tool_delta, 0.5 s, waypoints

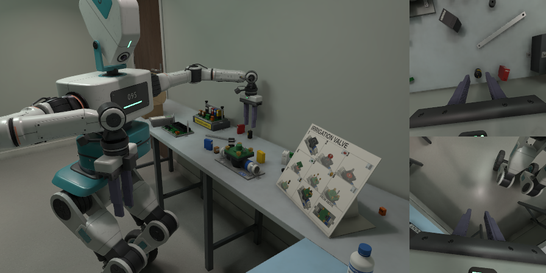R -229 469 684, 0 100 0, 29 0 96, 39. L 238 529 1534, 0 100 0, -55 0 83, 47. Base. Camera 616, -1 36 93, 100 2 0

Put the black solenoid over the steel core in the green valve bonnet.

L496501549500501500500 B500500500
